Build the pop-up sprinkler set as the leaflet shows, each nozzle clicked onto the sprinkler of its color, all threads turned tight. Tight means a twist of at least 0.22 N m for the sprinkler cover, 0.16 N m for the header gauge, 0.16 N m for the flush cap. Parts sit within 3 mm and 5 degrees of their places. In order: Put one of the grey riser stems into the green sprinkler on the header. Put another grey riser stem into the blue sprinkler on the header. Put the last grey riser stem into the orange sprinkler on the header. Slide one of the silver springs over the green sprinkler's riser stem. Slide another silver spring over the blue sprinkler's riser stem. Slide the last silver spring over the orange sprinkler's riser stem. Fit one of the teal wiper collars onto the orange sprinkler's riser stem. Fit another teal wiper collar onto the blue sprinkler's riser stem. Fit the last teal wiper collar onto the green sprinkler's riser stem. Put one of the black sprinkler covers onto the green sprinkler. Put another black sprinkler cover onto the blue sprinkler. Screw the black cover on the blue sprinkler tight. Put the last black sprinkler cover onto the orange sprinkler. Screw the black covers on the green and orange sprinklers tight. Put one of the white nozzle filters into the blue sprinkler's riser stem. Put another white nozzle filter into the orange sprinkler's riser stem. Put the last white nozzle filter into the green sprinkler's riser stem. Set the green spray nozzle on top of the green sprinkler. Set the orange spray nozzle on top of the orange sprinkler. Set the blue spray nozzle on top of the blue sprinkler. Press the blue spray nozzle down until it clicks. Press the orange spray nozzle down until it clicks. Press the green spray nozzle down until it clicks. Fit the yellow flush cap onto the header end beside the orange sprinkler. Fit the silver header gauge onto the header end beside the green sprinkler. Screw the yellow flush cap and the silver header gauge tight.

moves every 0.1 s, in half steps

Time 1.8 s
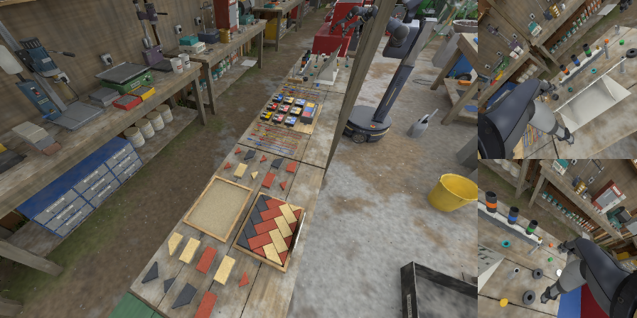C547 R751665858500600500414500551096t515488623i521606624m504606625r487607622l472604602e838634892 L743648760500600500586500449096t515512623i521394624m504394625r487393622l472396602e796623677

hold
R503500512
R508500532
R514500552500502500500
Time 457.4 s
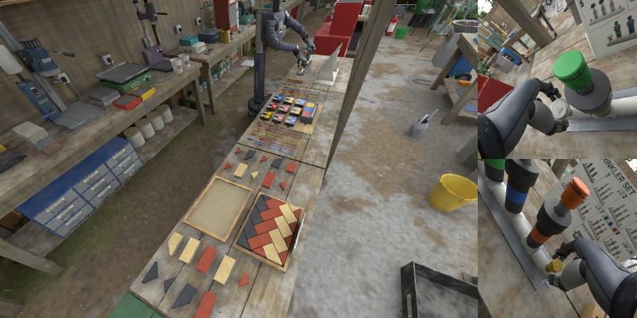C547 R653725794498600499599502511029t515526624i524570625m506569625r490540564l479539558e570649746 L695720880500600499400500503046t515484625i524422626m506423625r490460564l479461557e678679964

R499498502503430499500t500506500i500495500m500495500 L500502500503432499500i500506500m500505500e509538427
R500498500503442499500t500503500i500496500m500501500 L499502497502444501500t501500500i500506500m500505500e525502439
R500498500501470498500t500503500i500501500m500501500 L501500498502470501500i500507500m500505500
R500498500501492498500t500501500i500499500m500498500 Lt501496499i500503499m500503499
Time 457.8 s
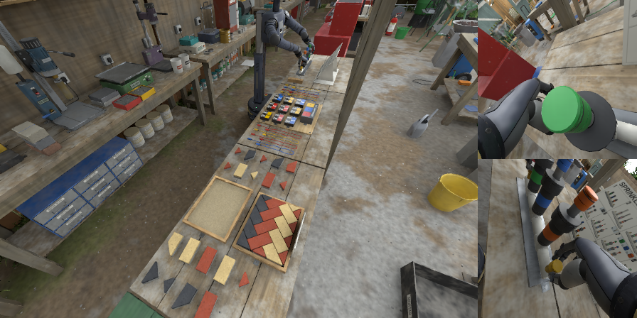C547 R654725794499600500591501542024t515529625i524568625m506568626r490540566l479539560e571642745 L696720880500600500404500471041t515484625i524428626m507427626r490460566l479461559e681682953

Rt500508498i499496499m500494498r500500498l500501499 L497500501502498501500t501486498i499503499m500504498r500499498l500499498
Rt501513496i499492498m500492497r500500497l501500497 Lt501480496i499506498m499507497r500500497l501500497
Rt501515495i499492498m500492497l501500497 Lt501481496i499509498m499509497l501500497
R499500502500508500500t501515495i499492498m499491497r500500497l501500497 L500498500500510500500t501481496i499511498m500510497r500500497l501500497e505488509
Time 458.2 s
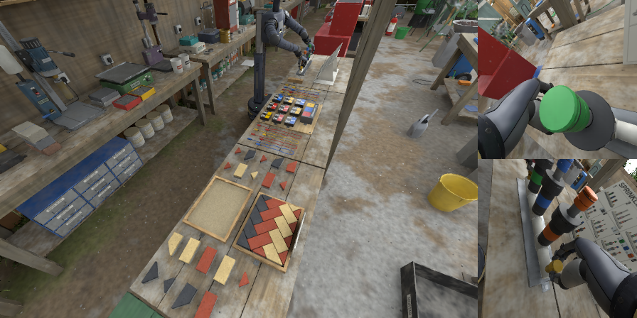C547 R653725794500600500591500542020t515531624i524566625m507566625r490540563l479539557e571642745 L695721880500600500404500471038t515481624i524428625m506427625r491460563l479461556e681683952

R499500502499532502500r500500497l501500497 L500498500500536500500r500500497e506472536
R499500502499556502500r500500497 L499498502500558500500r500500497l500500498
R500500500500570500500t502515495r500500497l500500498 L499498502500568500500r500500497l500500498
R500500500498584499500t503516495i499492498m500491497r500500497l500500498 L500500500500582500500
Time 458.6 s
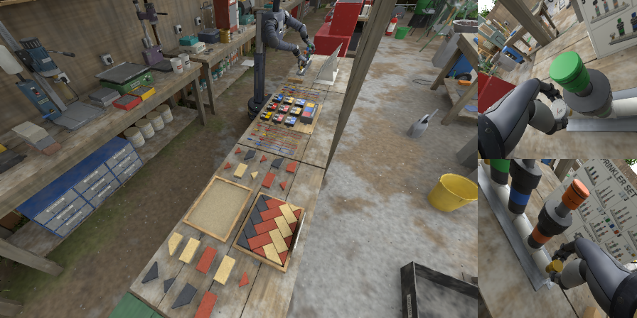C547 R653725794499600500600501499020t515531624i524566625m506566625r490540560l479539554e570648745 L695721880500600501401500515038t516481624i524428626m506427625r491460559l479461554e681675962

R500500500498596499500t502517495 L500500500500596500500t499481496r499499497l500499498e484434585
R501500498498604499500r500501498l500501498 L499500502499604502500
R501500498498604499500 L499500502499604502500e483432562
R501498498498592499500 L499500502497592501500r500499499l500499499e493436541
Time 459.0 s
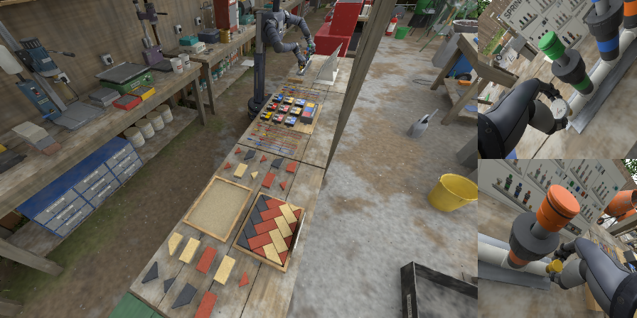C547 R654725795500600500572500431020t515531624i524565625m506565625r491541557l479540552e583660749 L695721880500600501439499580038t515481624i524428626m506427625r490459557l479460552e678661978

R499500497499580502500i498492498r499501499l500501499 L499500502497578501500
R499500497499568502500t501512496i499495498m500494498l500501500e556530527 L499500502500566500500t500487498i499507499m500507499
R497498497497538501500t500504499i500499500m500499500r501500500l500500501 L502498501500538500500t500496500i500502500m500502500
R497498497497504501500t500499500i500501500m500501500r501499501l500499500 L502498501500504500500t500501500i500499500m500499500r500501500l500501501
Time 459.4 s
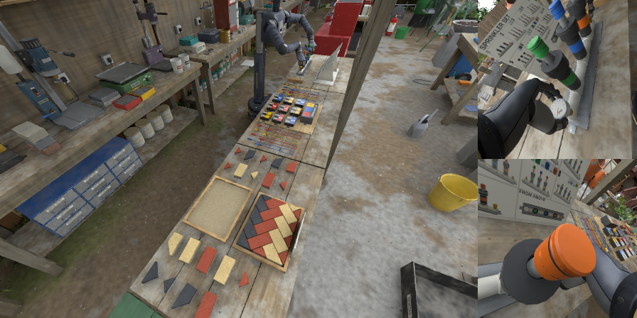C547 R654725795500600500541500409021t515529624i525566625m506565625r491541557l478541552e594666755 L695720880500600500473500596040t516482625i525427626m506426626r490459557l478459551e678654980

R497500497500464500500t500498500i500503500m500503500 L499500502500464500500t499502500i500498500m500498500e488530503
R499500497500432500500t500498500i500504500m500504500 L497500501500434500500t499503500i500497500m500497500e480558500
R498500499500414500500t499496500i500505500m500505500l501500501 L498500499500416500500t500504500i499496500m500496500r500500501
R498500499502402501500t499495500i500503500r499500503l500500503 L501500498500404500500i499495500m500496500r500500503l501501502
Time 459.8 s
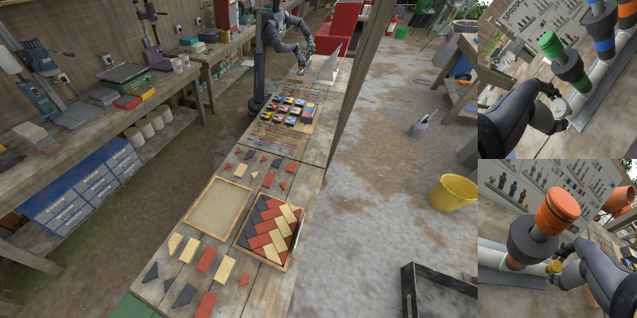C547 R654725794499600500580501440030t515525624i524570625m506570625r491540558l479540552e584660750 L695721880500600500429500570048t515485625i524422626m507422626r490460558l478460552e676663979

R498500499502396501500r499499504l500499503e419442475 L501500498500398500500r500501504l501501505
R498498499500398500500t500498500l500499505 L501500498500400500500r500500506
R498498499503406499500t500506500i499496500m500495500r500500506l501499506 L501500498501408498500t500494500i500506500m500506500r500500506l500500505
R499500502503418499500t500506500e477456492 L498500499503422499500m500506500
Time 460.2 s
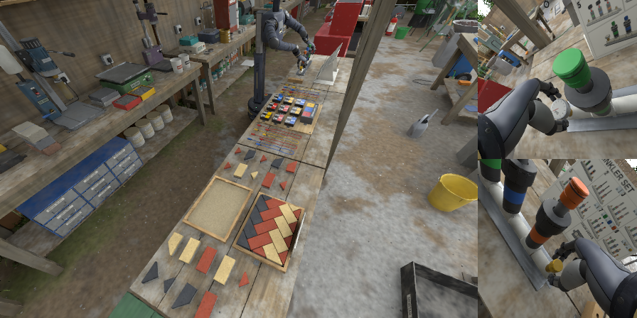C547 R653725794498600500600502508029t515525624i524569625m506569625r490539564l479539558e570650746 L695720880500600499400500506045t515484625i524423626m507424626r490460565l479461558e678678965

R500498500501430498500t500505500i500496500m500495500 L498500499502432501500i500507500m500506500
R500498500501440498500t500505500i500496500m501500500 L501500498502440501500t500501500i500508500m500506500e521514435
R500498500503462499500t500504500i500501500 L500502500502462501500i500508500m500501500e525488459
Rt500501500 Lt501495499i499504499m500503499
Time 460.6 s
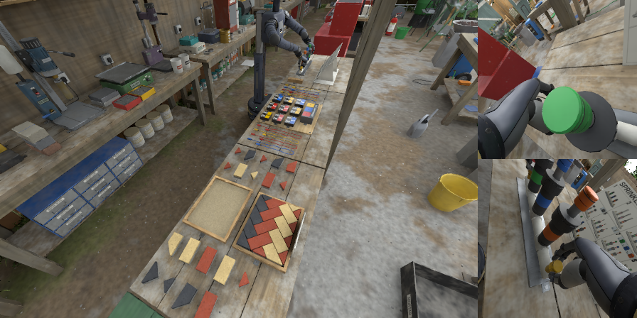C547 R654725794499600500590501543024t515529625i524568625m507568626r490540566l479539560e571642745 L696720880500600499405500470041t514484625i525429627m507427626r490460566l478461559e681682953

Rt500506498i499497499m500495499r500500499l500501499 Lt502485498i499504498m500505498r500499498l500500498
Rt501513496i499492499m499492498r500500497l500500498 Lt502479496i498507497m499509497r500500497l501500497
Rt501515495i499491498m499491497l501500497 L498500499i498510498m499510497
Rt501511497i499494499m500493498r500500497l501500497 Lt501481496i498511498m499511497r500500497l501499497
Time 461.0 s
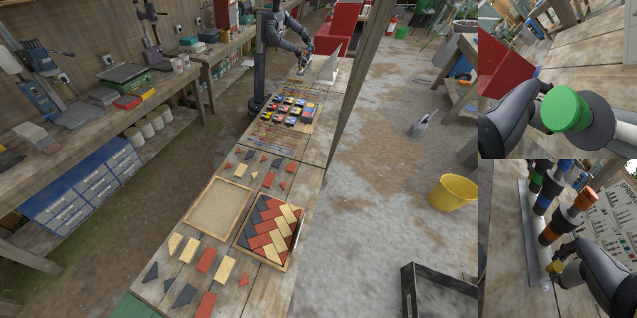C547 R653725794499600500590501543020t515531624i524566625m506566625r490540563l479539557e571642745 L695721880500600500404500471038t515481624i524428626m506427626r490460563l479461556e681682952

Rt501512496i499494498m500493497r500500497 Lr500500497
R501498503t501513496r500500497l500500497 Lr500500497l500500498
Rr500500497 Lr500500497l500500498
Rt501514496r500500497l500500498
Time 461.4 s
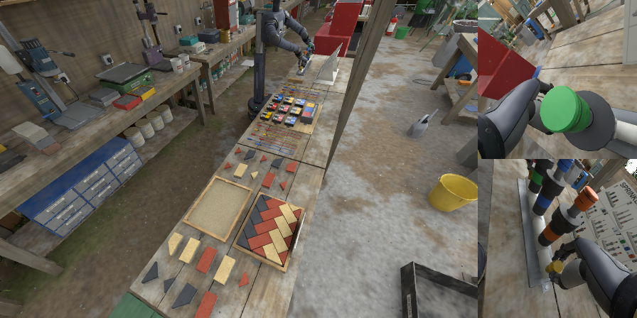C547 R654725794499600500590501543020t515530624i523565625m506566625r491540560l479539554e571642745 L695721880500600500404500471038t515481624i524428626m506427626r491460559l479460554e681682952

Rt501515496m500493498r500501497l500501498 Lt501481496r500499497l500499498
Ri499494499
R499498502500516500500l500501498 L499500502500516500500
R499498502500542500500t502517494i499493498m500492497r499501499l500501499 L499500502500542500500t500481496r499499499l500499499
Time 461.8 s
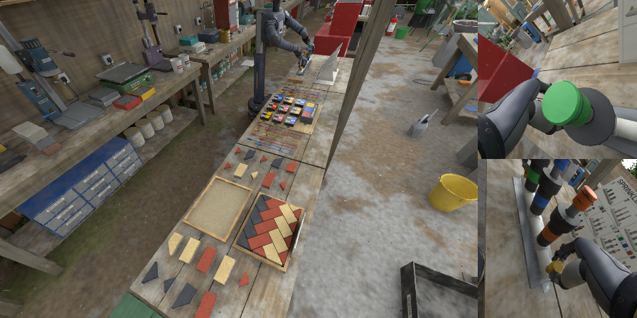C547 R654725794499600500594501534020t514530624i523565625m506566625r491541557l479540552e571643745 L695721880500600500402500480038t515481624i523428626m506428626r491459557l479459552e681681953

R499500502498562499500t502519494i499493498m499491497l500501499 L499500502500562500500
R500500500498574499500t503518494r499501499l500501499 L499500502500574500500e497448571
R500498500500588500500i499492498r500502499 L499500502500588500500r500498499
R501498498500598500500 L499500502500598500500
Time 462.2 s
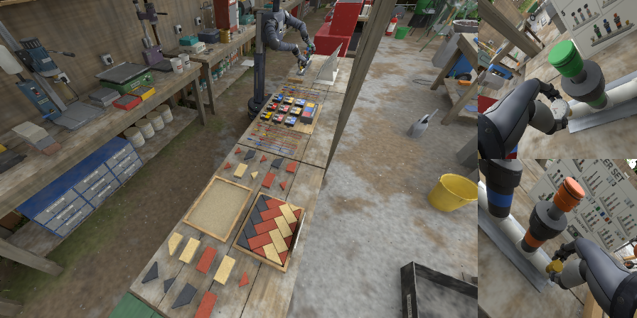C547 R653725794499600501597501475020t515531624i524566625m506566625r490542556l478541551e572652746 L695721880500600501408500539038t515481624i523428626m506428626r490457556l478458551e680671968

R501500498498604499500e576548521 L499500502500602500500
R501498498497602501500 L498500504500600500500e486430555
R501498498497588501500 L500500504499588502500
R501500498497578501500 L501500503499578502500
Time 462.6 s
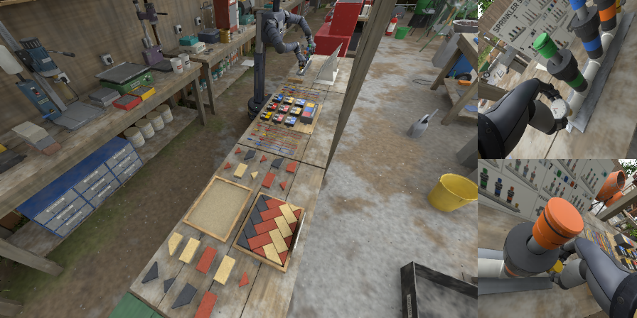C547 R654725795500600501557500418020t516530624i524565625m506565625r490543556l478541551e588662751 L695721880500600501455499589038t515481624i524428626m506427626r490457556l478458551e678658980

R499498497497560501500t500510497i499496499m500496498 L501500503497558501500t499490498i500506499m500506498
R499498497499528502500t500501500i500499500m500499500 L501500503498528499500t500499500i500501500m500501500
R499498497499492502500t500499500i500502500m500502500 L501500503500492500500t500501500i500499500m500499500
R498498499500454500500t500498500i500503500m500503500e469470477 L499500502502454501500t499503500i499498500m500497500e488534501
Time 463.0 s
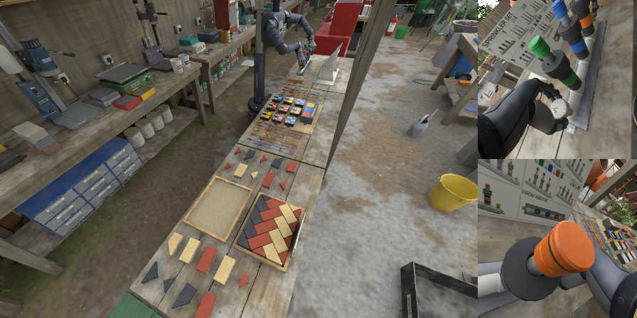C547 R654725794500600500548500412024t516528625i524566625m506566626r490543556l478541551e593666755 L695721880500600500465500594042t516482624i524426626m506425626r490457556l478458551e678655981

R498500499500428500500t500498500i500504500m500504500 L500500500502428501500t500504500i499497500m500497500e484562493
R498500499502410501500t500495500i500505500m500505500r500499502l500499501 L500500500500412500500t500505500i499493500m500494500r500501502l500501501
R498502499502400501500t500495500i500503500r500498504l500499503 L502500501498400499500t500503500i500494499m500496499r500502504
R498502499502396501500r500499503l501498506e419446475 L501498498499396497500t500501500i500497499r500503505l501502505
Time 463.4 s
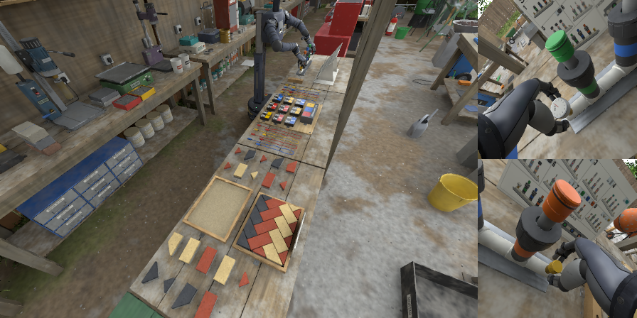C547 R654725794499600500593501463034t516523625i524571625m506571625r490541559l478540553e579656748 L695721881500600499413500550052t515487624i523419626m506420625r490458559l478459552e676669976

R497500501502396501500t499503500i500499500m501498500r500499508l501499508 L500498496501398498500t500497500i500502499m501503499r500502508l501502508
R498500499503408499500t499506500i500495500m501495500r500499507 L499500497502410501500t500494500i500505500m501505500e513562412
R500500500503424499500m500495500l500500503e484456493 L501500498502426501500r500500504
R499498502503432499500t500505500i500495500m500495500 L501500498502434501500t500495500i500504500m500505500e511534428
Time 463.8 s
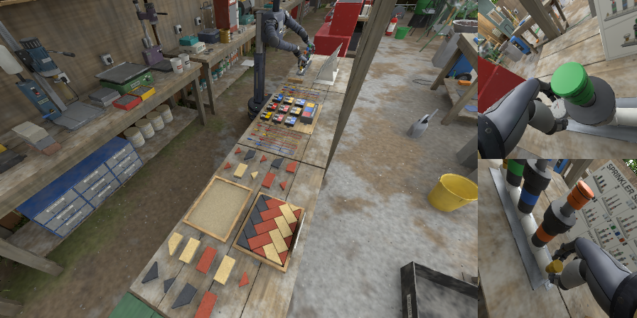C547 R653725794498600499596502527025t515528625i524567625m506567626r490540566l479539560e570646745 L695720880500600499401500488044t515483624i523424625m507425625r490460566l479461560e678682959

R500498500501448498500t500505500i501500500m500499500e512460497 L498502499502448501500t500501500i500505500m500505500e525502445
R501498498501476498500t500505500i500501500 L501500498503476499500m500505500
Rt500506498i499497499m500496498r500500499 L501500498t501499500i500499500m500501500
Rt501512496i499493498m500492497r500500497l500500497 L498500499502500501500t501490499i500501500m500501499r500500499l500500499
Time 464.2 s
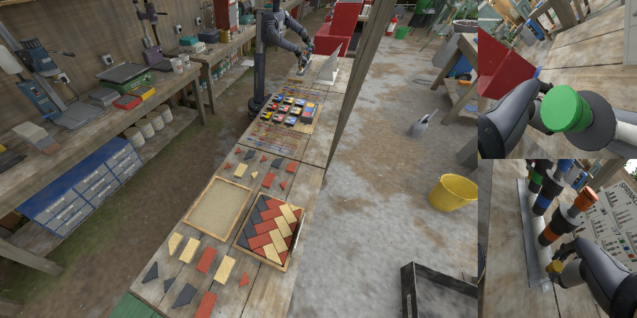C547 R653725794499600500591501542022t515530625i524567625m506567626r490540566l478539560e572641745 L695721880501600500404501471042t515484625i523426625m507427626r490460566l479461560e681683952

Rt501518494i499490498m500489496l501500497 Lt501483497i500505499m499505498r500500497l501500497
Rt501517494i499491498r500500497 L500500500t501480496i499508498m499509497
R499500502500512500500t500512497i499494499m500492498r500500497l501501498 L500500500500512500500r500500497l501499497
R499500502500538500500l501500498 L500500500500540500500t501486498i499506499m500508498r500500497l501500497
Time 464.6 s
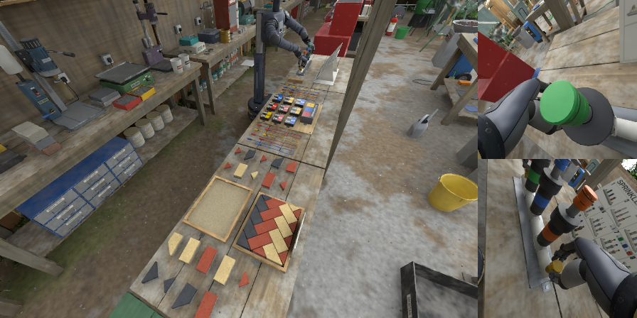C547 R654725794499600500594501535020t515530624i524565625m507566626r490540562l479540556e572642745 L695721880500600500402500478039t515481624i523427625m506427625r490460562l479461556e681682953

R499500502500560500500r500500497l500500498 L501498503500562500500t501487498e503456563
R500500500499572502500t502515495i499493498m499491496r500500497l500500498 L501500503500572500500r500500497l500500498
R500500500499586502500t503517495m499490496l500500498 L500500500499586502500t500484497l500500498
R501500498498598499500r500501497l500501498 L500500500499598502500t499481496i500508499m500508498r500499497
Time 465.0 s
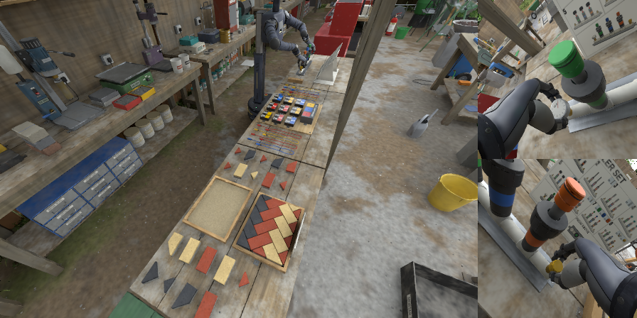C547 R654725794499600500597501477020t515531624i524565625m506566626r490540559l479540553e573650746 L695721880500600501407499537039t516481624i523427625m506427625r490460559l479461553e680672968

R501500498498604499500t502516495l500501498 L499500502498602499500t499480496m500509498l500499498e480426579
R501500498498602499500t502517494i498492498 L499500502498600499500
R501500498498590499500r499501499l500501499e578542531 L500502500499590502500i499509498m500510497r499499499e495442535
R499500497497578501500t502518494l500501499 L500500500499578502500t499482496l500499499
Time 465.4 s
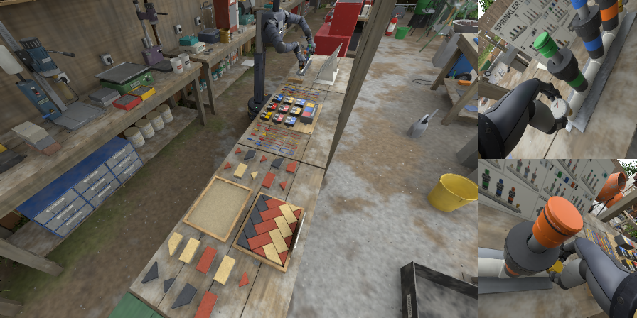C547 R654725795500600500558500419020t515530624i524565625m506565625r490541557l478541552e588661751 L695721880500600501454499589038t515480624i524427625m506427625r490459557l479460552e678658980

R499500497499562502500t501511497i499495499m500494498r500501500 L502500501499562502500t500489498i499505499m500506498
R499498497499532502500t500502500i500499500m500499500r501500500l500499500 L502500501498532499500t500498500i500501500m500501500r501500500l500501500
R497498497499496502500t500499500i500501500m500502500 L500500500500496500500t500501500i500499500m500499500l500501501
R496500498499456502500t500498500i500503500m500503500r500499500 L498500499502458501500t499502500i500497500m500497500e488534501
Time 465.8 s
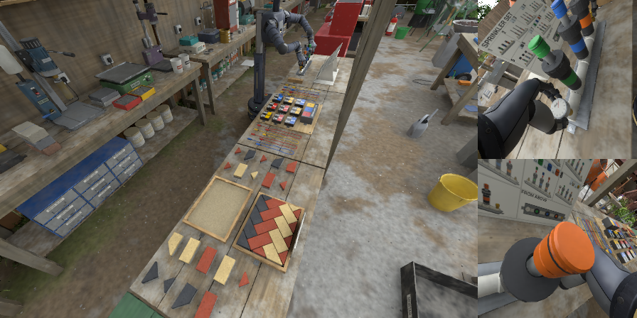C547 R654725794499600500547500412023t516528625i524566626m506566626r491541557l478541551e594665754 L695721880500600500466500594042t516482625i524425625m507425626r491459557l478460552e678655981

R498500499500430500500t500497500i500504500m500504500 L498502499500430500500t499503500i500496500m500496500e482560496
R498500499500412500500t499495500i500506500m500505500r500499502l501500502e428452465 L498500499500412500500t500505500i500495500m500495500r500501502l501500501
R498500499502400501500t499495500i500503500r500498503l501499503 L500498500500402500500t500504500r499500504l500500503
R498500499502394501500r500499505 L503498499501398498500t500502500r499501503
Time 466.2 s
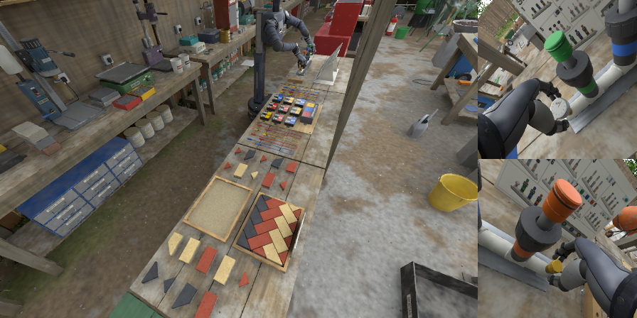C547 R654725794498600500592502461034t515523625i524571626m506571626r491539559l479540554e580656748 L695721880500600500415500552051t515486625i524420625m507420626r490459560l478460554e676668976

R498500499503396499500t500502500i500498500m500498500r499500508l500499505e433446483 L501500498501398498500t500497500i500501500m500501500r499500506l500501506
R500498500503406499500t500507500i500494500m500494500l500499506 L499500497500408500500t500494500i500505500m500505500r500500506
R499498502503422499500e484454493 L499500497500422500500
R499498502503432497500t500506500i500494500m500494500 L500502500503432499500t500495500i500505500m500506500r500500502
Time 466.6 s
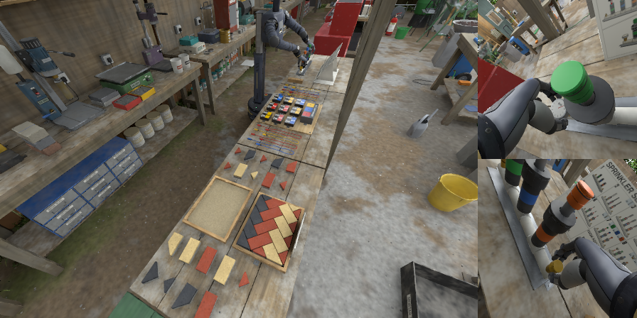C547 R653725794498600500597502525024t515528625i524567626m506567626r490540566l479539560e571646745 L695720880500600499401500489043t514483625i524425625m507424626r490459566l478461559e678682960

R500498500502446496500t500505500i500499500m500499500 L500500500502446501500t500501500i500505500m500506500e522506442
R501498498501472498500t500503499i500498499m500497499e512474499 L499500497502472501500t501500500i500505500m500506500
R500498500500490500500t501510497i499494498m500495497r500501498l500501498 Lt501496499i499501500m500502499
R500498500500498500500t501516494i498490497m500491496r500500497l501500497 Lt501487498i499502499m500504498r500500498l501499499
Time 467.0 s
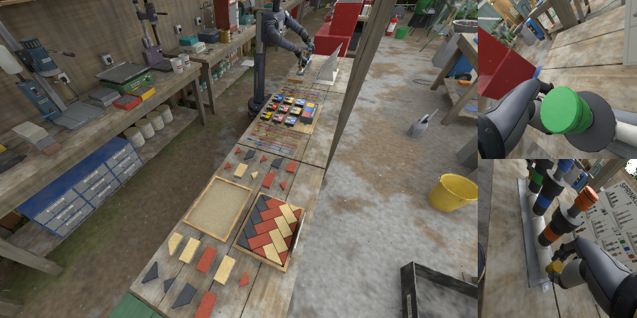C547 R654725794499600500590501543021t516530625i524565625m506566625r490540565l478539559e573640745 L696721880500600499404500470041t515483625i524427626m507427626r490460566l478461559e681683952

Rt501518494i498490497m500491496l501501497 L497500501t501480496i499505499m499507497r500500497l501499497
Rt500518494i498490497m500491497r500500497l501501497 Lt501480496i499508498m499509497r500500497
R499498502500510500500r500500497 L499500502500510500500t501482496r500500497l501500497
R499498502500536500500r500500497l500500498 L499500502500536500500t500487498i499506499m500508498r500500497e506472536
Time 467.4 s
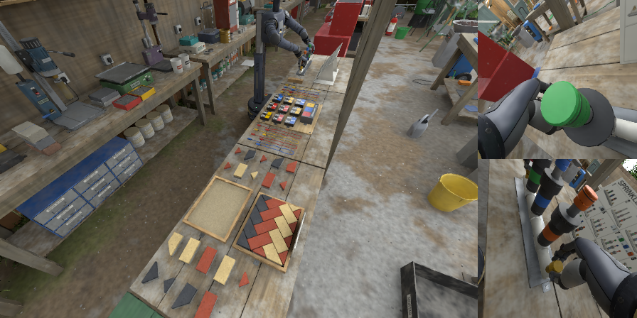C547 R653725794499600500593501537020t515531624i524565625m506566625r490540562l479540555e572641745 L695721880500600500403500477038t515481624i524428625m506427625r490460562l479460556e681682953

R499500502499560502500r500500497l500500498 L499500502500560500500r500500497l500500498
R500500500497572501500 L501500503500572500500t500484497i500507499m500509498r500500497l500500498
R500498500498586499500t502517494m500490496r500501497l500501498 L500500500500586500500t500482496i500508498m500510497l500500498
R501498498499596497500 L500500500500596500500t499480496i499509499r500499497l500499498
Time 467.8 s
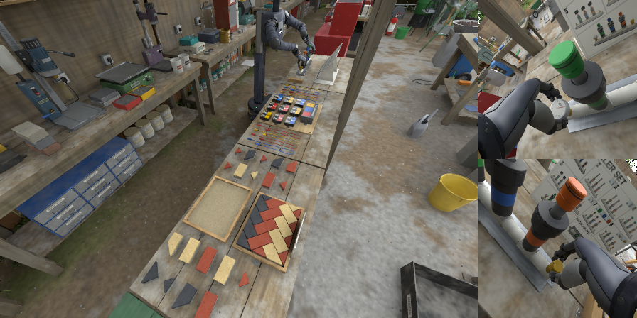C547 R654725795499600500598501479020t515531624i524565625m506566625r490541558l478541553e573650746 L695721880500600500406500535038t515481624i524428625m506427625r490460559l479460553e680672967

R501498498498602499500 L499500502500602500500l500499498e483426578
R501498498500602500500r500501498l500501498 L499500502500602500500
R501498498500592500500e579542529 L501500503500592500500t499481496i499509498r500499499l500499499e492440538
R499498497497580501500 L501500503499580502500
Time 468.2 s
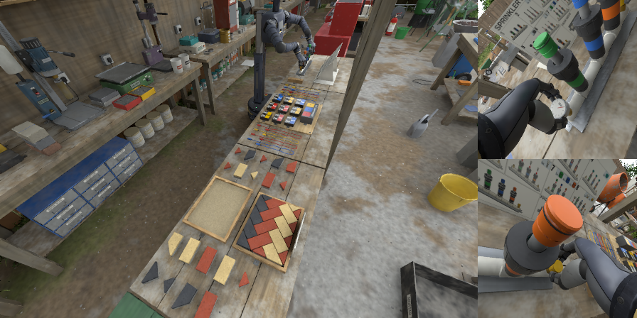C547 R654725795500600501560501420020t515530624i524564625m506565625r490542556l478542551e588661751 L695721880500600501453499588038t515480624i524427625m506427625r490459557l478459551e678658980

R499498497497564501500t501512497i499494499m500494498 L502500501497564501500t499488498i499506499m500507498
R497498497499536502500t500503500i500499500m500499500r500500501l500500501 L502500501498534499500t500497500i500501500m500502500
R496498498499500502500t500499500i500501500m500501500 L502500501500500500500t500501500i500499500m500499500r500501500l500501500
R496498498499460502500t500498500i500503500m500503500e473474481 L500500500500462500500t500502500i500498500m500498500e488528501
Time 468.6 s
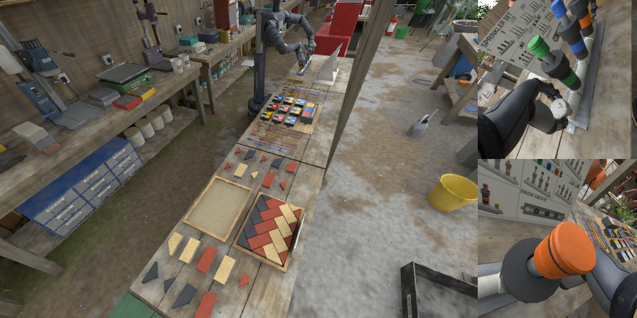C547 R654725795500600500546500411023t515528625i524566626m506566626r490541557l478542552e594665754 L695721880500600500467500594041t515482625i524426626m506425626r490459557l478459551e678655981

R498500499500430500500t500497500i500504500m500504500 L500500500500434500500t499503500i500497500m500497500e482556496
R498500499500412500500t500496500i500505500m500505500r500500501l500499501 L500500500500414500500t500505500i500494500m500495500r500500501l501500501
R498500499500400500500t500495500r500500503l500500502 L500500500501402498500t500504500i499494500r500501502
R498500499502396501500t500497500r500499503l501498504e421444475 L501498498501398498500t500502500i500497500r500499505l501501505
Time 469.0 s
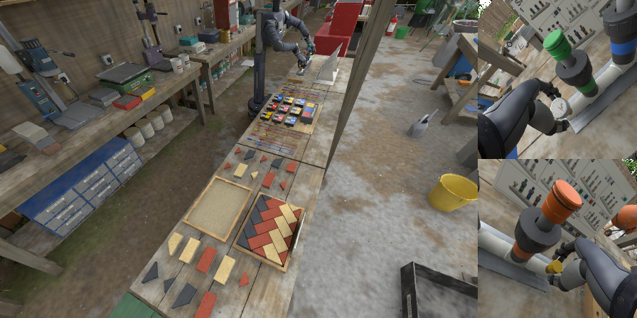C547 R654725794499600500591501459033t515523625i524571626m506571626r490541559l478541553e580656748 L695721880500600500415500553051t515486625i524420626m506420626r491460558l479460552e676668977

R498500499502396501500l501499503 L502498496500398500500r500500504l500501504
R497500501503404499500t500507500i500494500m500494500r500499506l501498506 L501500498500406500500t500494500i500505500m500506500r499500507l500501506
R497500501503420499500t500506500e479456493 L498500499503422499500
R499498502501430498500t500506500i500494500m500494500 L498500499503434499500i500505500m500506500r500500503
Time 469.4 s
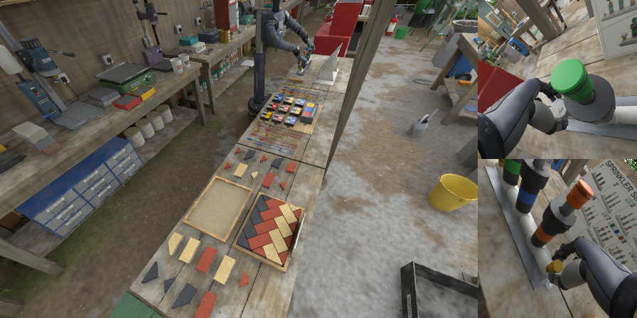C547 R654725794498600499597502524024t515528625i524567626m506567626r490540565l479539559e571646745 L695720880500600499400500490043t515483625i524424626m506425626r490460566l479461559e678682960

R500498500501442498500t500505500i500499500m500500499e512456497 L499500497502444501500t500501500i500506500m500506500e523504440
R500498500503468499500t500501499i500498499m500498499 L501500498502468501500t501501500i500506500m500506500
Rt500508498i499495499m500494498r500500499l500500499 Lt501497500i500501500m500502499e514488489
Rt501515495i499491497m500491497r500500497l501500497 Lt501487498i499502499m500503498r500500498l500500499
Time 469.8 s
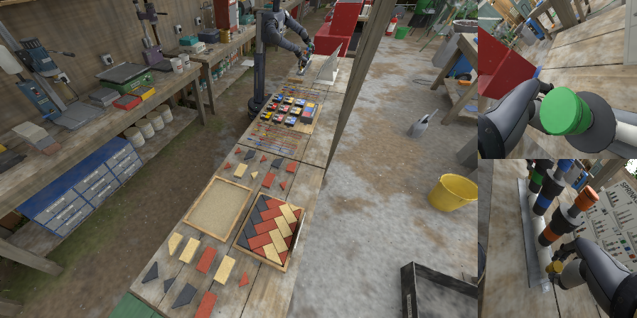C547 R654725794499600500590501543021t515529624i524565625m506565625r490540565l479539559e573640745 L696721880500600500405500470041t515483625i524427626m506427626r490460566l479461559e681683952

Rt501519494i498490497m500491497 Lt501480496i499505498m500506497r500500497l501500497
R499498502500508500500r500500497l501501497 L498500499500510500500t501480496i499508498m499509497
R497498501500534500500m499491497r500500497l501500497 L500500500500534500500t500485497i499507499m499508498r500500497l501499497
R497500501498558499500 L501498503500558500500t500488498i500506499m500507498r500500497
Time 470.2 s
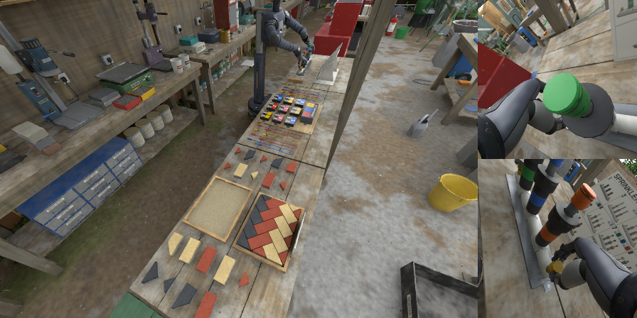C547 R653725794499600500596501527020t515530624i524564625m506566625r490540561l479539555e572642745 L695721880500600500401500488039t515481624i523427625m506427625r490460562l479460556e681681955

R500500500498570499500r500500497l500500498 L499498502500570500500t500487498l500500498
R501498498500584500500 L499500502500584500500t500484497i499507499m500508498r500500497l500500498e492440580
R501498498500596500500r500501497l500500498 L500500500500596500500t500482496i499508498m500509497l500500498
R501498498498604499500 L499500502500602500500r500499497l500499498
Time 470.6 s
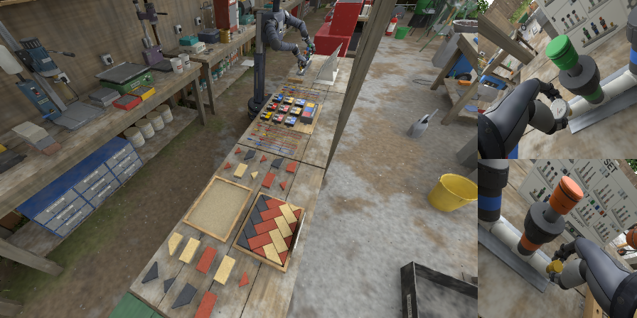C547 R654725795499600501593501462020t515530624i524565625m506565625r491540558l479539553e575652746 L695721880500600501414500551038t516481624i524428625m506427625r491460559l479460553e679669971

R501498498498604499500l500501498e583548524 L499500502499602502500t499482496l500499498e483430562
R499498497497592501500 L499500502499592502500
R499498497497580501500r499501499 L501500503497580501500r499499499l500499499
R499498497497566501500t501512497i499494499m500494498e556530527 L502498501497568501500t499488498i499506499m500507498e505466509
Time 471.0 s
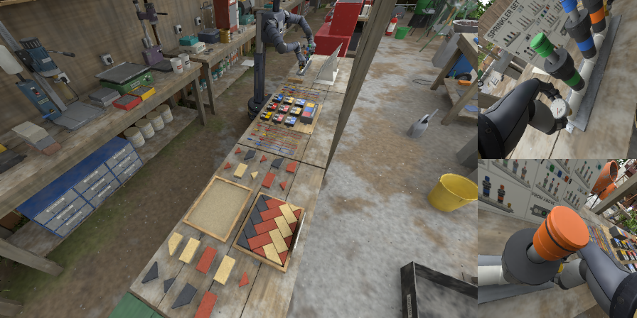C547 R654725795500600500550500413020t515530624i524564625m506565625r490541557l479540552e591663753 L695721880500600501463499593038t515480624i524427625m507427625r490458557l478459551e677657980

R497498497499538502500t500504499i500498499m500498499r500500501 L502498501498538499500t500496500i500502500m500502500r500500501
R497498497499504502500t500499500i500501500m500501500r501499501 L502498501498504499500t500501500i500499500m500499500r501501501l500501501
R496498498500464500500t500498500i500503500m500503500 L500500500500464500500t500502500i500498500m500498500e488528501
R498498499500434500500t499498500i500504500m500504500 L498500499502434501500t499503500i500497500m500497500e483558494
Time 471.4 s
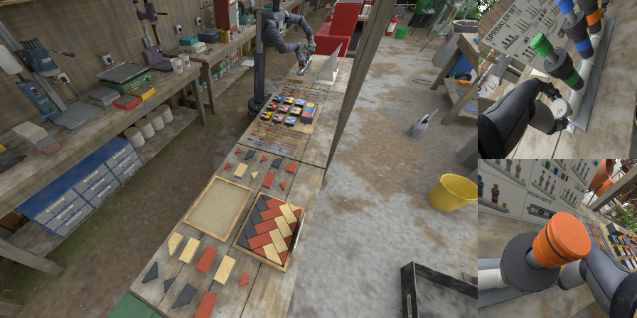C547 R654725794500600500556500417025t516527625i524567625m506567625r491541557l479540552e592663753 L695721880500600500456499590043t516483624i524425625m507424625r491459558l478459552e677657981

R498500499500414500500t499496500i500504500m500505500l500499501 L498500499500416500500t500504500i500496500m500495500
R498502499500400500500t499495500i500503500r499500503 L502500501501404498500i500495500r499501502l501501503
R497500501502394501500i500502500r499499504l500499505e416446473 L501498498501398498500t500502500i499497500r499499504l501501504
R498500499502396501500t500498500m501501500l500500504 L499498497500398500500r499499505l500501503
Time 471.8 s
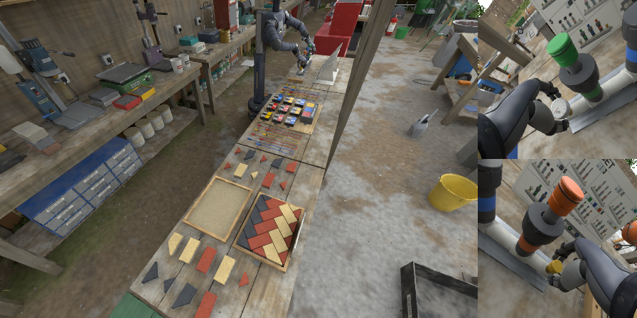C547 R654725794498600500597502475033t515522624i524570625m506571625r490540561l478539555e577653747 L695721880500600500407500538051t516486625i524420625m507420626r490459561l479461555e677671973

R498500499503404499500t500506500i500495500m501495500r500500506l501500506 L501500498500406500500t499494500i500505500m500505500r500500506l500500505
R497498501503418497500i500495500e473454492 L500502500501420498500
R499498502502428496500i500495500m500495500 L498500499503432499500i500505500m500505500
R500498500501440498500t500505500i500499500m500500499l500500501e517452497 L498500499502442501500t501501500i500505500m500506500l500500501e522508437
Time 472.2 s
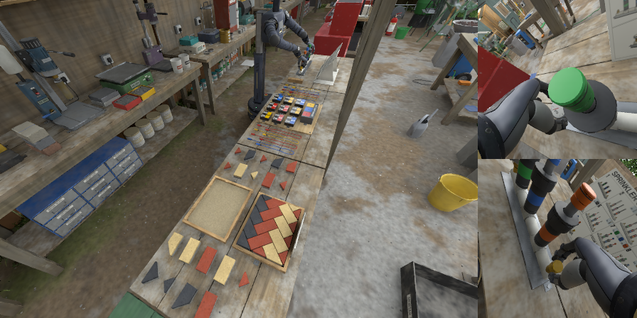C547 R653725795499600500594501534024t515528625i524566626m506567626r490540566l479539559e571644745 L695721880500600499402500480042t514482625i524425625m507425626r490460566l479461559e678684957

R500498500501466498500t500502500m500501500 L501500498502466501500t501501500i500504500m500506500e528484462
Rt500506498i499496499m500495498r500500499l500500499 Lt501495499i500501500m499502499
Rt501513496i499493498m500492498r500500497l500500497 Lt501486498i499502500m499503499r500500498l501500498
R500498500t500510497i499495498m500494498l501500497 Lt501479496i499505499m499506497r500500497
